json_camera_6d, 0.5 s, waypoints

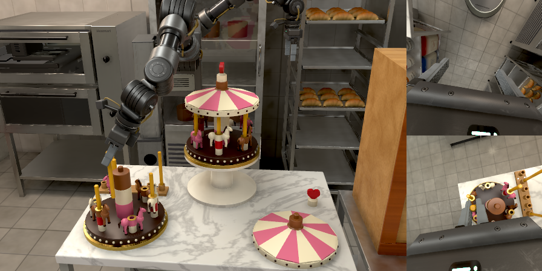R -265 66 1105, -49 78 39, 8 -40 91, 11. L 385 -357 1769, 2 92 40, -1 -40 92, 110. Base. Camera 755, -2 -92 -40
{"right": {"position": [-0.265, 0.066, 1.105], "rotation": [-0.869, -0.477, -0.131, 0.084, -0.403, 0.911], "gripper": 0.011}, "left": {"position": [0.385, -0.357, 1.769], "rotation": [-1.000, 0.020, 0.002, -0.006, -0.402, 0.915], "gripper": 0.110}, "base": [0.000, 0.000, 0.000]}

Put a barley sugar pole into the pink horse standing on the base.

{"right": {"position": [-0.212, 0.112, 1.094], "rotation": [-0.876, -0.444, -0.188, 0.007, -0.401, 0.916], "gripper": 0.008}, "left": {"position": [0.386, -0.356, 1.769], "rotation": [-1.000, 0.020, 0.002, -0.006, -0.403, 0.915], "gripper": 0.110}, "base": [0.000, 0.000, 0.000]}
